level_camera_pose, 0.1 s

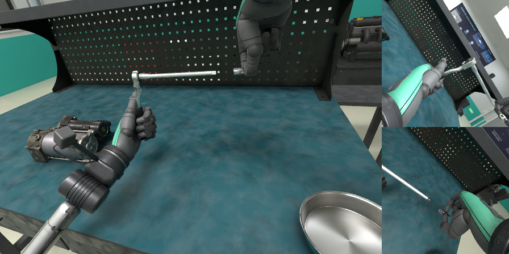R 91 116 356, 1 100 -1, 13 1 99, 0, tips 17 36 105, 19 56 108, 7 45 63, -10 43 56, -22 42 51. L -80 195 410, 90 -18 39, 41 9 -91, 0, tips 54 -100 78, 22 -40 58, 6 -39 51, -12 -38 47, -29 -43 54. Head 19 13. Camera 1157, -5 51 86, 99 10 0
R523529339501600499513501599000t500500500i500500500m500500500r500500500l500500500 L480549353590482539541509409000t500500500i500500500m500500500r500500500l500500500 E500500

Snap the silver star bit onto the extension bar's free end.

Rt502517490i503482488 L484549352590480539541510409000i500498498m499496501r499499499l500499499
